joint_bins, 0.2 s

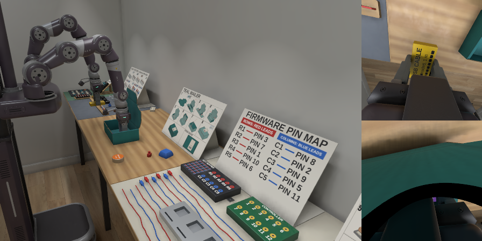R joints -7 57 10 102 -1 11 9, 437 -145 835, 0 0 -100, -3 -100 0, 55. L joints -3 17 38 108 0 17 3, 370 173 945, 0 0 -100, 0 -100 0, 47. Torso joints 781. Base. Camera 63 -1483 1396, 46 82 -34, 88 -48 1

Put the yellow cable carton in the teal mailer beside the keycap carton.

128 134 129 124 128 125 128 138 128 128 128 128 128 128 128 117 128 128 128 128
